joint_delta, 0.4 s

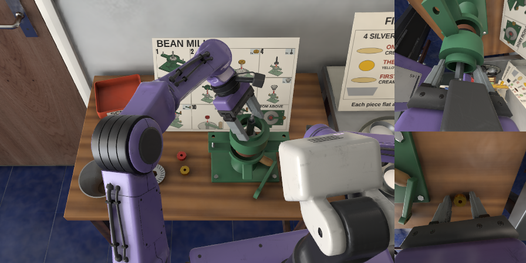R joints 84 65 85 134 -69 -101 -78, 361 -193 15, 0 0 -100, -1 -100 0, 44. L joints 141 1 34 83 38 -87 98, 449 -35 211, -39 -42 -82, 74 -68 0, 70. Torso joints 627. Base. Camera -34 160 979, 54 -6 -84, -16 -99 -3

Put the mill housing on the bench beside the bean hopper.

R508502503504512493504500 L552520550368591275693490 B500500500
